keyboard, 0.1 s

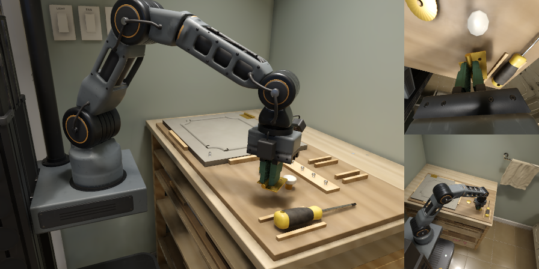R 150 293 563, 0 100 0, 82 0 -57, 9. Base. Camera 362, 0 33 94, 100 -1 0

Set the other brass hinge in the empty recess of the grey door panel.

> d7 r6 w17 e7 x9
